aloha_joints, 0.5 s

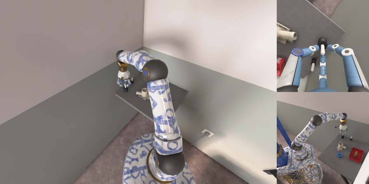R joints 2 41 23 72 -16 68 -21, 616 118 876, 4 2 -100, 74 68 4, 26, tips 0 -20 147, 19 11 146, -19 11 147. Torso joints 414. Base. Head -12 48. Camera 17 135 1437, 65 -14 -74, -21 -98 0
[0.032, 0.724, 0.406, 1.251, -0.282, 1.180, -0.364, 0.18, 0.000, -0.020, 0.147, 0.019, 0.011, 0.146, -0.019, 0.011, 0.147, 0.414, 0.000, 0.000, 0.000, -0.211, 0.838]

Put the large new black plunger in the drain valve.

[0.032, 0.723, 0.406, 1.250, -0.282, 1.181, -0.364, 0.07, 0.000, -0.011, 0.147, 0.011, 0.007, 0.146, -0.011, 0.007, 0.147, 0.414, 0.000, 0.000, 0.000, -0.211, 0.835]
